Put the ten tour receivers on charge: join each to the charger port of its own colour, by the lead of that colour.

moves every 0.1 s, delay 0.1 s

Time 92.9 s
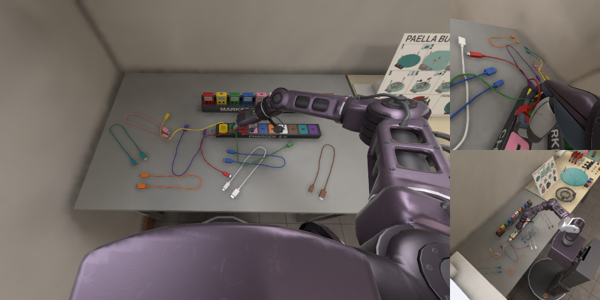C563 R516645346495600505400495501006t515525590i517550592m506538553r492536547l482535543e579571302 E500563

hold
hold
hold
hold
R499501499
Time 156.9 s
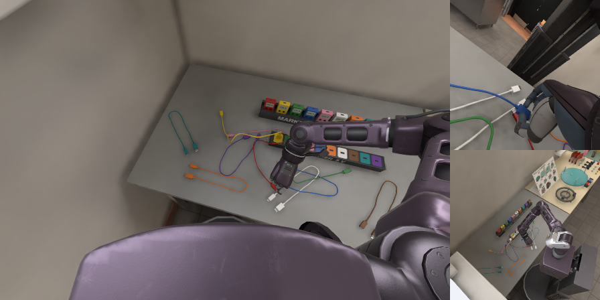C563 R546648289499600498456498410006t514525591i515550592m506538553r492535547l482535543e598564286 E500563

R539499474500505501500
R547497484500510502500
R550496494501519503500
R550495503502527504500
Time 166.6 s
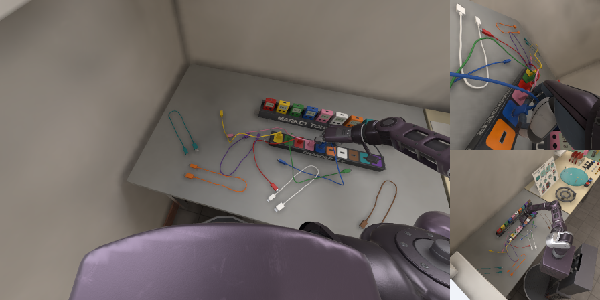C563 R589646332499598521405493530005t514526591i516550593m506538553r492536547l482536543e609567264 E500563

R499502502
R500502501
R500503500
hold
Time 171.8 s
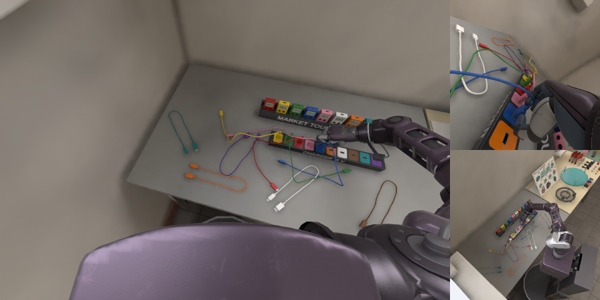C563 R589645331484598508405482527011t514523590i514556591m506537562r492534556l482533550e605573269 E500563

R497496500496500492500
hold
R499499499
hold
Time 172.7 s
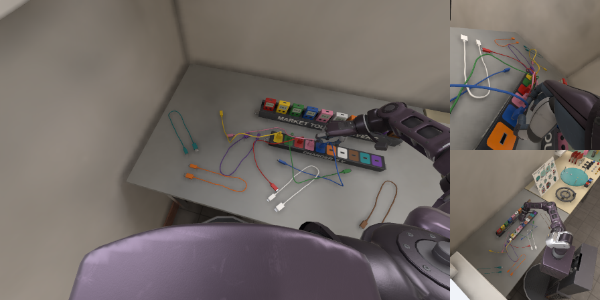C563 R589643330494600497404495527010t514523590i514555591m506537562r492534556l482533550e605570271 E500563

R499500499t500502500i500495500
R499502500
R499504500t500502500i500497500
R499504500t500501500i500497499
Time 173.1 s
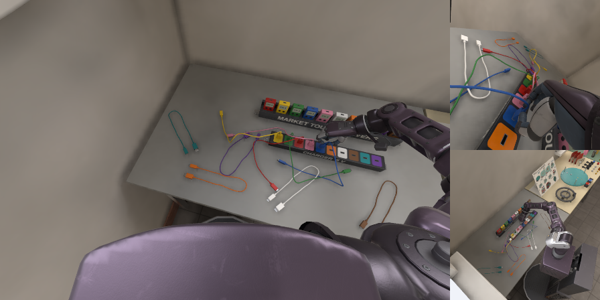C563 R589643330494600497404495527003t514527590i515549592m506537562r492534556l482533550e605570271 E500563

Rt501509496i502491495m500500498r500500498l500500499
R499505499t503517490i504484489m500500497l501500498
R498506499t503520487i504482486r500500497
R498508499t503518489i504483488m500500497l501500498
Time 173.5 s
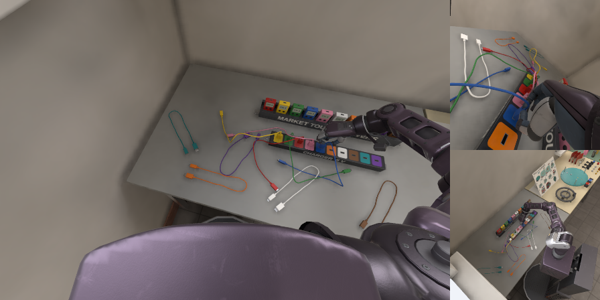C563 R589644331493600497404495528000t515530589i516546590m506537560r492534554l482533549e605571271 E500563

R499509499t503517491i504484490r500500498l501500498
Rt502516492i503485491m500500497r500500498
R499509500t502514493i503486492r500500498l500500498
Rt502512494i503488494m500500497r500500498l500500498
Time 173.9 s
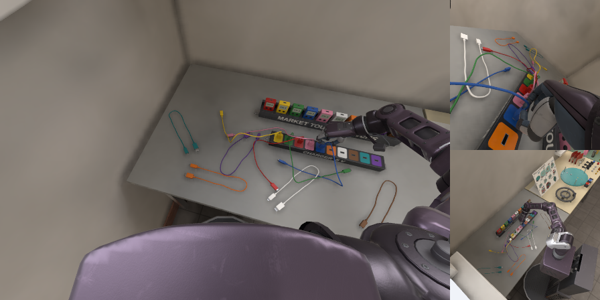C563 R589644331494600497404494528000t515530589i516546590m506537557r492534552l483533547e605571272 E500563

Rt502511495i502489495r500500498
Rm500500498r500500498l500501498
Rt501509496i502491496m500501498r500501498
R499506499t501508497
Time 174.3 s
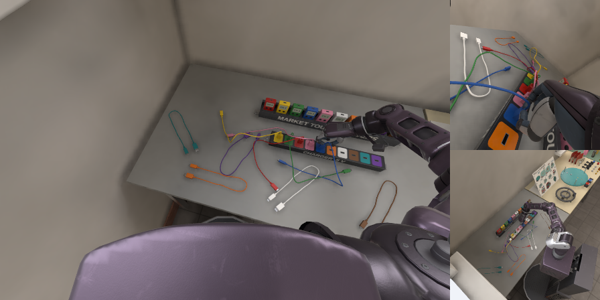C563 R589645331493600497404494528000t515530589i516545590m506537554r492534550l482533545e605572272 E500563

R498507500i501492497l500501499
R498508499r499501499
R498509498
Rt501507498l500501500
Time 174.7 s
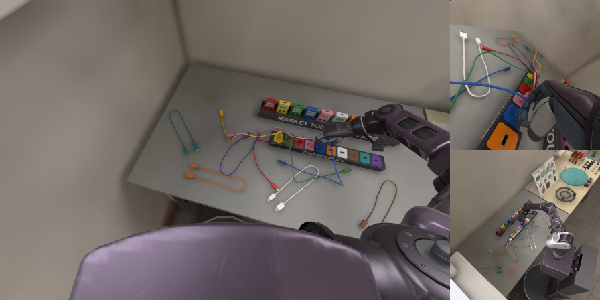C563 R589645331494600497404495528000t515530589i516545590m506538553r492535548l482534543e605572272 E500563

R499510498t501508497r500501499
hold
Rt501509497i502491496
Rt501510496i502490495
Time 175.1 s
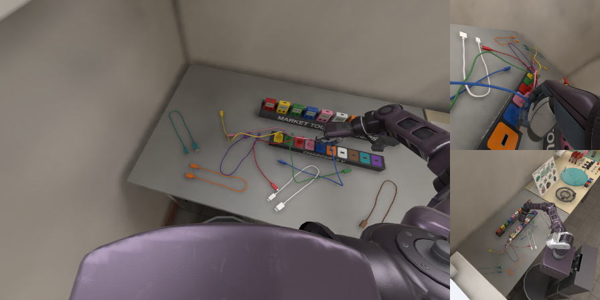C563 R589645331494600497404495528000t515530588i516545590m506538553r491536547l482535543e605572272 E500563

hold
hold
R499505498
R499501498t501505499i501496498m500499503r500500501l500500501
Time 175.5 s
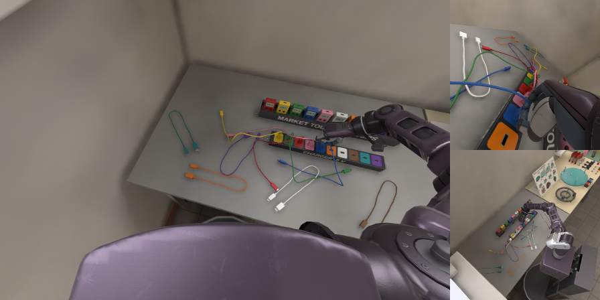C563 R589645331494600497404495528000t515530588i516545590m506538553r491536547l482535543e605572272 E500563

R499500498t500496502i499506501m500500505r500499503l501498505
R499499498t500491503i499511501m499499508r500498507l501498506
R498498499t500490503i498512501
R498497499t500490502m500500504l500499503
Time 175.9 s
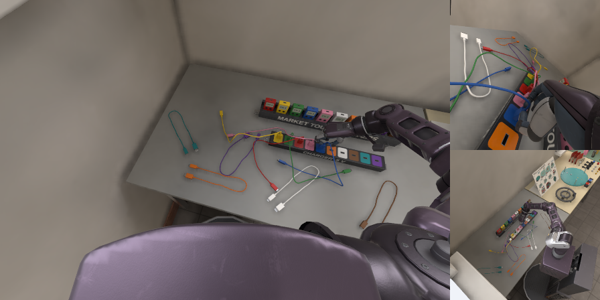C563 R589645330494600497404495527006t514527590i515553591m505537559r492534552l482533548e605571271 E500563

R499496500i500502500m500500502r500500502
R499493500t500499499l500500501
R500486500t500502499i500499500r500500501
R500479499
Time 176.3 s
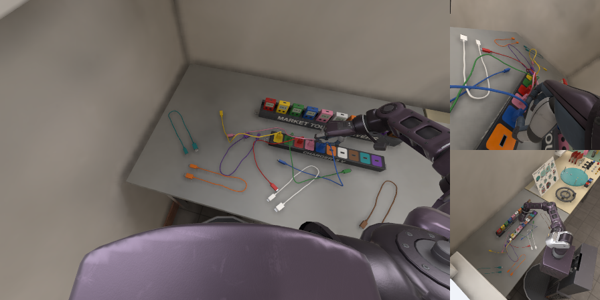C563 R589642330494600497404495527014t514520591i515557591m505537562r492534555l482533550e606570270 E500563

R499471495501500500500
R497467489502500499500
R494468480503500499500
R492474474504500499500
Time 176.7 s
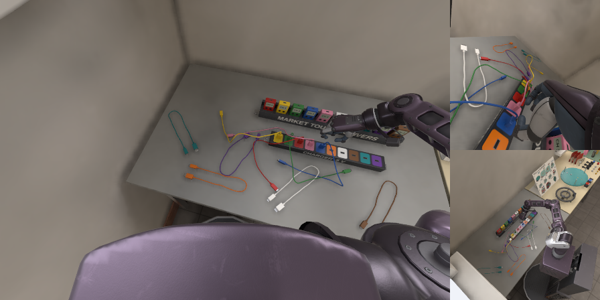C563 R588632328495600498404495527013t514521590i514557591m505537562r492534555l482533550e609565266 E500563

R493484480
hold
hold
hold
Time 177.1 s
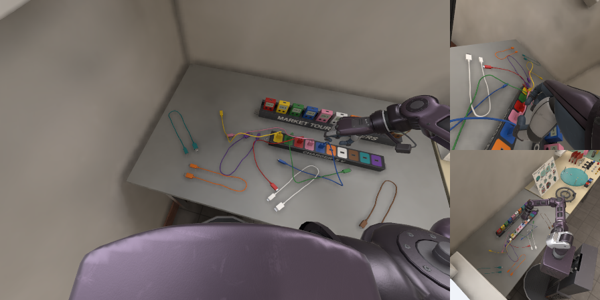C563 R586626322495600502404495527013t514521590i514557591m505537562r492534555l482533550e613558257 E500563

hold
hold
R482502497500497500500t500498500i500503500
R463504494500493500500
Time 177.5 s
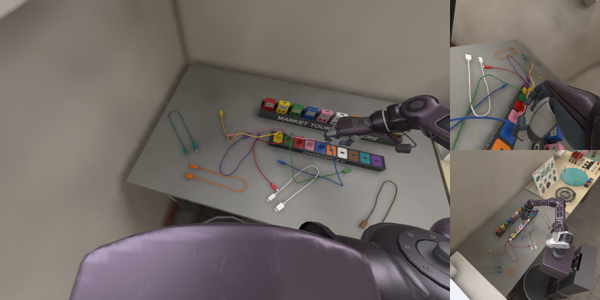C563 R586626322495600501404495527013t514521590i514557591m505537562r492534555l482533550e613558257 E500563

R445507492500487500500e496505512
R437508492500481500500e493508520
R433508492500476500500
R433508491500473499500
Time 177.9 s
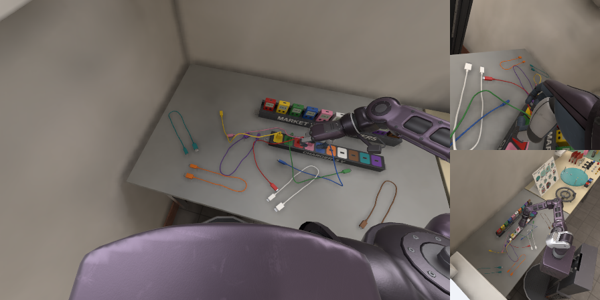C563 R565629319495600501400495507016t514520590i514560591m505537562r492534555l482533550e611561262 E500563

R433508491500471499500
R433508490500470500500
R433508490500469500500
R433508490500468500500e459519547
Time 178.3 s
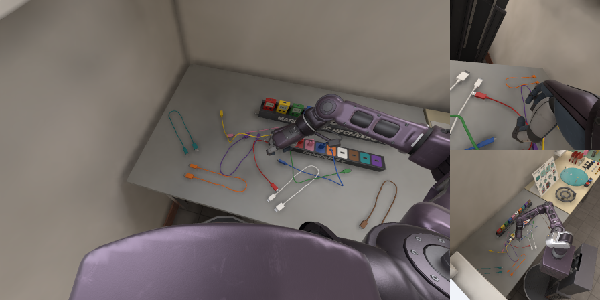C563 R539633315496600499405496468016t514520590i514560591m505537562r492534555l482533550e603569276 E500563

R433508490501467500500
R433508490501468500500
R433508490500469500500e438505547
R432508490500470499500e430494547
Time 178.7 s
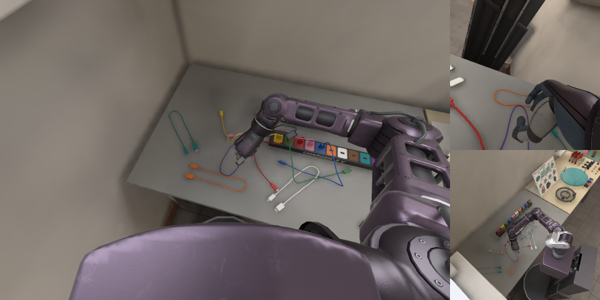C563 R512636312497600498429496430016t514520590i514560591m505537562r492534555l482533550e585577294 E500563

R433507490501471499500e425488541
R433508489501473500500e420489531
R434508489501476500500e420496518
R435509490501480500500e420501507
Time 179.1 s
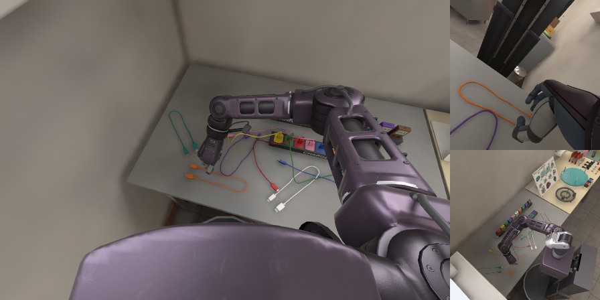C563 R487639308499600497461497408016t514520590i514560591m505537562r492534555l482533550e555574311 E500563

R441512490500487501500e431508497
R450516492500494501500e445517488
R468518494e465520487
R484517497501500500500e481516489
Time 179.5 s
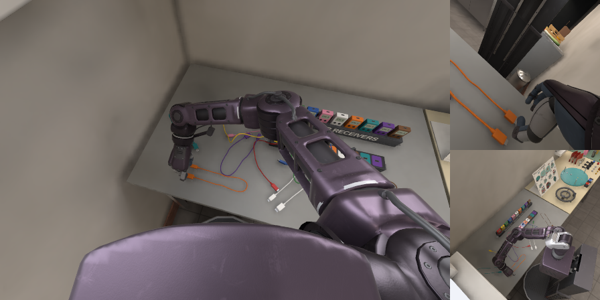C563 R465645305499600497476497403016t514520590i514560591m505537562r492534555l482533550e528577311 E500563

R496511499
hold
hold
hold
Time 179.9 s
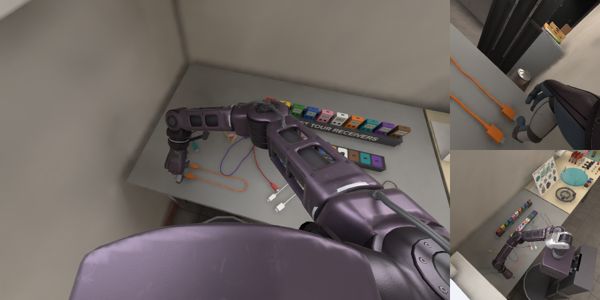C563 R463649305500600498476498403016t514520590i514560591m505537562r492534555l482533550e522581308 E500563

R507508498500503500500
R513516497500505500500e518515495
R512518497500504500500
R506514498
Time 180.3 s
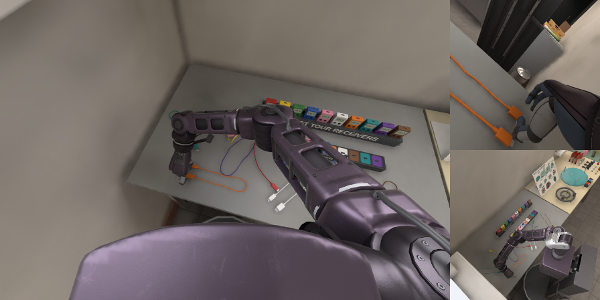C563 R466653304500600497472497404016t514520590i514560591m505537562r492534555l482533550e526583307 E500563

R500511499
R499510499
R499507500
R500504500
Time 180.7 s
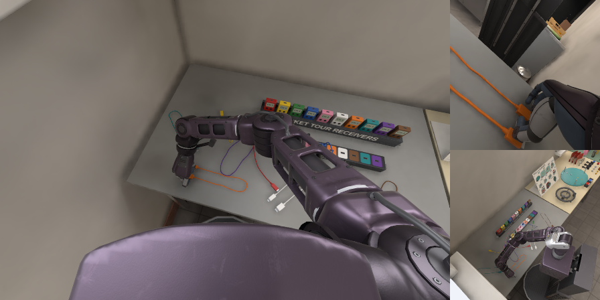C563 R467657304500600497472497404016t514520590i514560591m505537562r492534555l482533550e526587305 E500563

hold
Rt499500501
hold
Rt499499501
hold
Rt500505500i500495500
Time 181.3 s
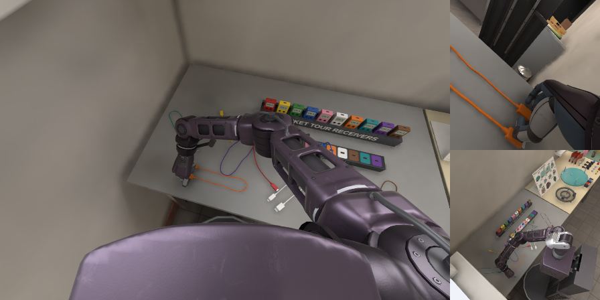C563 R466657304500600498472498404016t514520590i514560591m505537562r492534555l482533550e526587306 E500563

R500503500
Ri500495500
Ri500495500
Ri500495500
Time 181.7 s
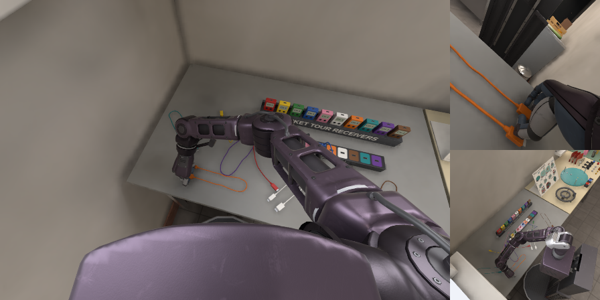C563 R466657305500600499472499404010t514523590i514555591m505537562r492534555l482533550e526587306 E500563

Rt500498500i501495500
Rt500497500i501495500
Rt500501500i500499499
Rt500504499i500498498m500500499r500500499l500500499
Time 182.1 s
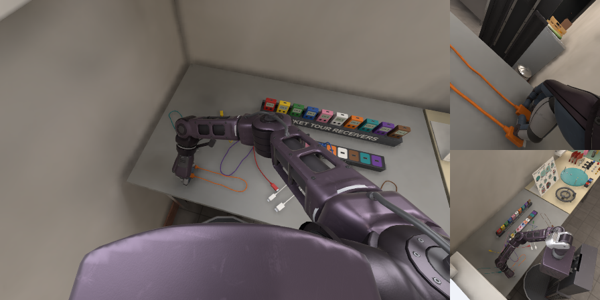C563 R466657304500600498472498404008t514522590i515550592m505537562r492534555l482533550e526587306 E500563

Rt501508498i501496497m500500497r500500497l500500498
R500500499l501500498
R500496498t501506498i501493497m500500497l501500498
R500490498m500500497r500500498l501501498
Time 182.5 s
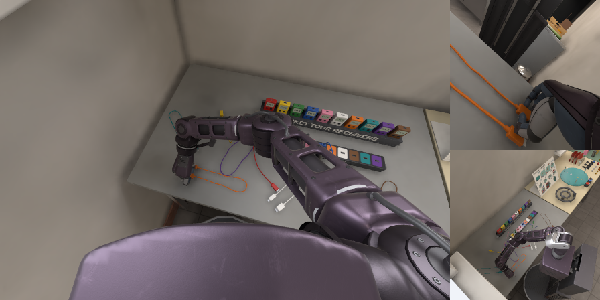C563 R467657304500600498472498404006t515525590i516551591m505537560r492534553l482533548e526587305 E500563

R500484499r500500498
R499478500m500500497r500500498l500500498
R499472500e508484510
R500476499m500500498r500500498l500500498e507483510
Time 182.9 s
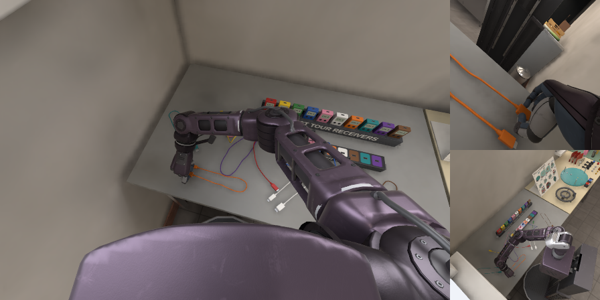C563 R466650304499600498472498404006t515525590i515550591m505537556r492534551l482533546e528585307 E500563

R500487499t500506497m500500498r500500498e503488506
Re501496501
Rm500501498r500501499l500501498
hold
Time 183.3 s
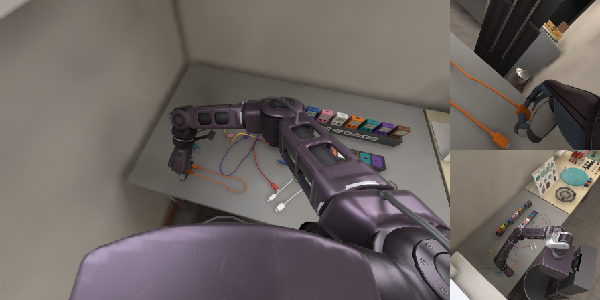C563 R467645304499600498472498404006t515525590i515550591m505537554r492534549l482534544e529580310 E500563

B501499500
Rr500501499l500501499 B505491500
B512479500
B518469500
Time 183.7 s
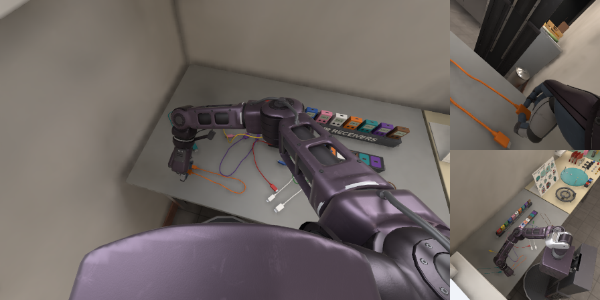C563 R467645304500600498472498404006t515525590i515550591m505538553r492535548l482535543e530580310 E500563

B519469500
B514477500
hold
R494499496
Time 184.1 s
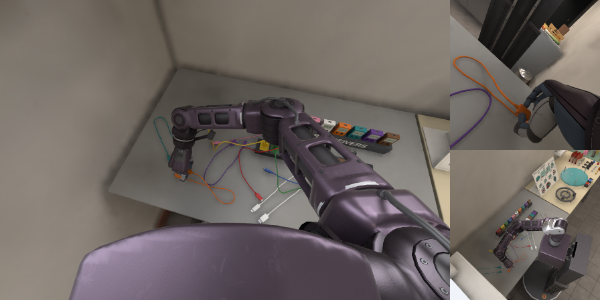C563 R466645303499600497472497404006t515525590i515550591m505538553r492535547l482535542e527580308 E500563

hold
hold
hold
hold
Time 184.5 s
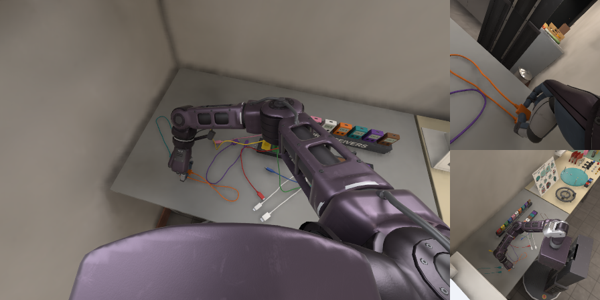C563 R467645304500600498472498404006t515525590i515550591m505538553r492535547l482535542e530580310 E500563

hold
hold
hold
hold
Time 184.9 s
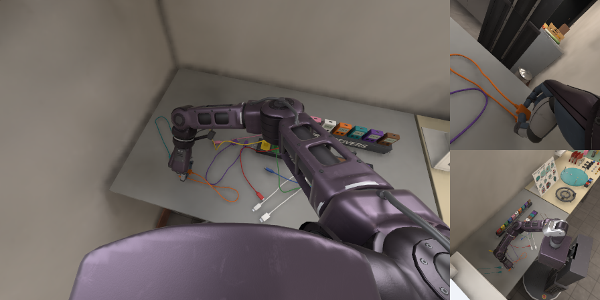C563 R467645304499600498472498404006t515525590i515550591m505538553r492535547l482535542e529580310 E500563

R513498495e514492505
R528496490t500509496i502491496r499501500e530487508
R541493486e544487507
R547492484t500511495i502489495e549489503
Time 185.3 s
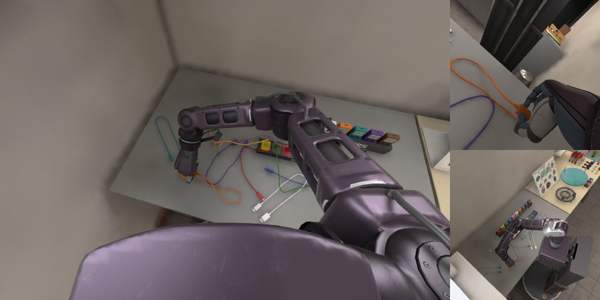C563 R474644302499600498472498404006t515525590i515550592m505538553r492536547l482535542e535578311 E500563

R550492483
R550493483
R549493483
R549492482
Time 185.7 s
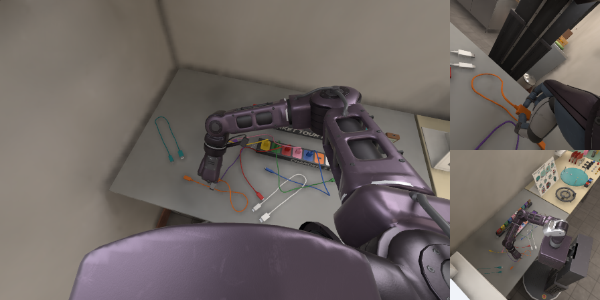C563 R493641295499600498472498404006t514525590i515550592m505538553r491536547l482535542e554574311 E500563

R549492482e547487486
R550493482e548486482
R549493483500501500500e547486478
R549493483500504500500
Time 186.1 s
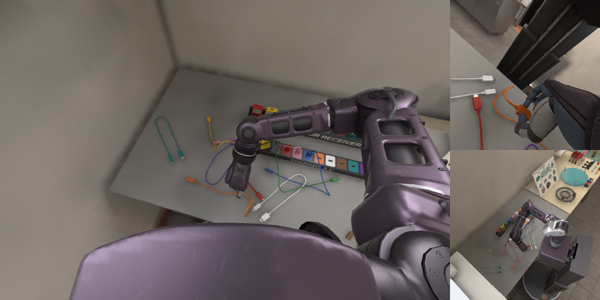C563 R513638288499600498471498404006t514525590i515550592m505538553r491536547l482535542e574569305 E500563

R549493484500509501500
R549494484500514502500
R550496485500518502500
R550497485501521502500
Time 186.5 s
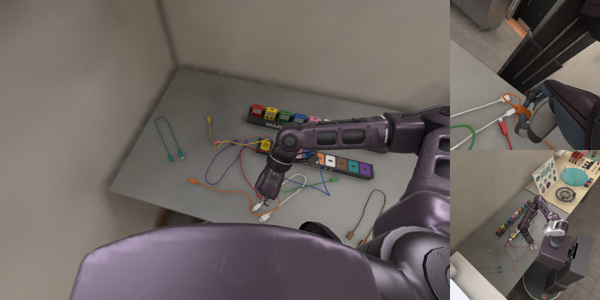C563 R532636282496600499458497409006t514525590i515550592m505538553r491536547l482535542e594564290 E500563

R550497485501523503500
R550498485502524503500
R551498486502525503500
R552499486503526503500
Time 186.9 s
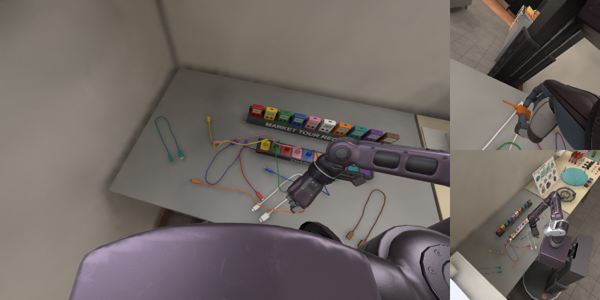C563 R552635277492600503432497427006t514525590i515550592m505538553r491536547l482535542e611558263 E500563

R552499488503527503500
R553501490504527502500
R552502494504527502500
R552503497504527501500e497490463
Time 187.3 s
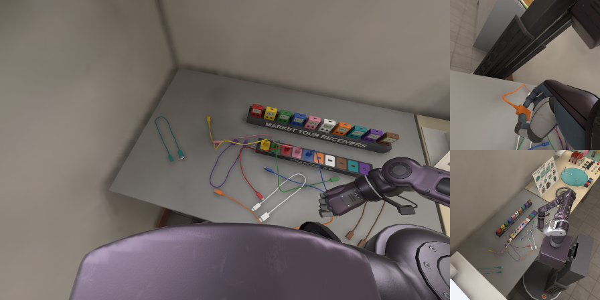C563 R576635272490599512408496460006t514525590i515550592m505538553r491536547l482535542e615548233 E500563

R551504503504526501500e497496474
R548505510504525501500e498501486
R536506526504524501500
R520507540504523500500
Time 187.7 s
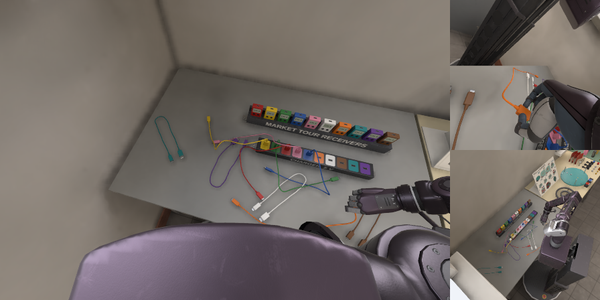C563 R593636275493598520401495490006t514525590i515550592m505538553r491536547l482535542e614546227 E500563

R504507549503521499500
R493506552503520499500
R488505553503516500500
R488505553502511500500
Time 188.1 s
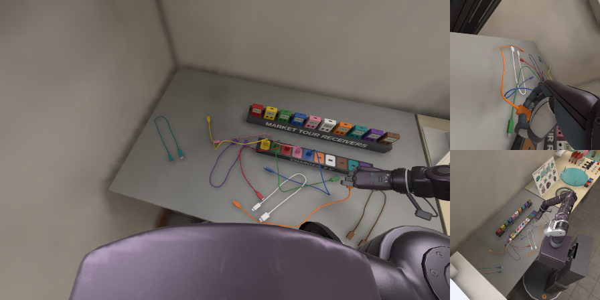C563 R596639294500597525402495518006t514525590i515550592m505538553r491536547l482535542e615549234 E500563

R490506553501506499500
R492506553
R494507551
R496509547
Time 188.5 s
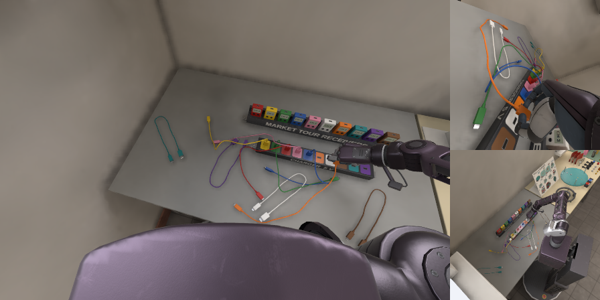C563 R593641315502597526404495526006t514525590i515550592m505538553r491536547l482535542e614554250 E500563

R497511534e490517530
R497511520501500500500e492515518
R498508507e496511506
hold
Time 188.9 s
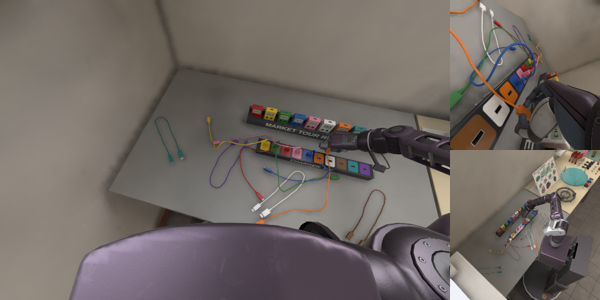C563 R592647327502597526404495526006t514525590i515550592m505538553r491536547l482535542e611561262 E500563

hold
hold
hold
hold
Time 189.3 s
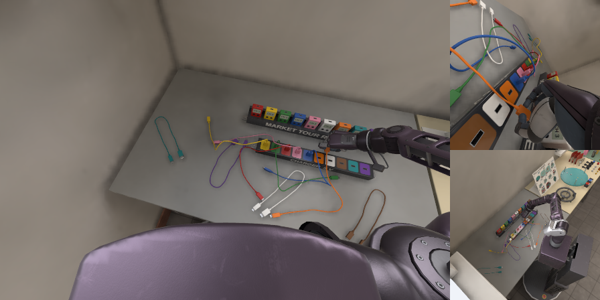C563 R592647327502596526404495526006t514525590i515550592m505538553r491536547l482535542e611561263 E500563

hold
hold
hold
hold
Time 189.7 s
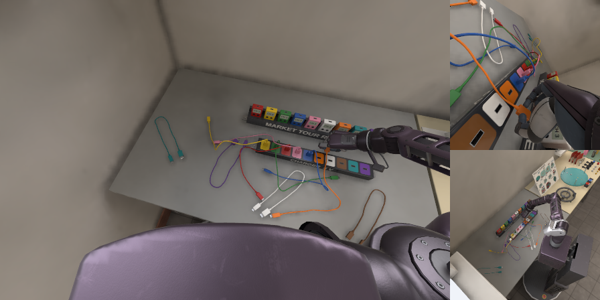C563 R592647327502596527404495526006t514525590i515550592m505538553r491536547l482535542e611561263 E500563

hold
hold
R499504499t502510495i502491495
R498507498t501509496i501492496
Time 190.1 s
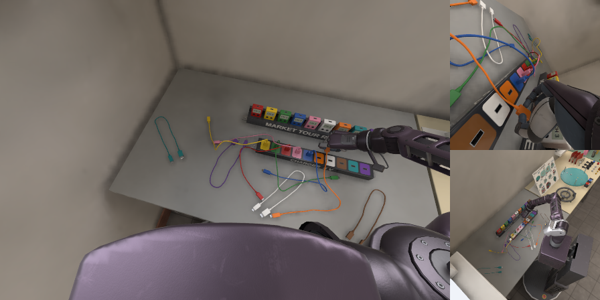C563 R592647327502596527404495526006t514525590i515550592m505538553r491536547l482535542e611561263 E500563

R498508498t502507497i501493497
R498506499t501506497i500494497
R499505501e498508501
R499506502t501505498i501495498e498509501
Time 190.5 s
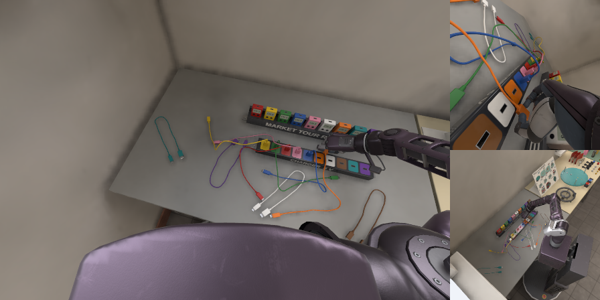C563 R592650327502596527404495526006t514525590i515551593m505538553r491536547l482535542e610563263 E500563

R500507501l500500501e498509501
R499507500m500500501e498507501
R499505499t501504499r500500501l501499501e498505500
R499504498m500500502l501499501e499505499
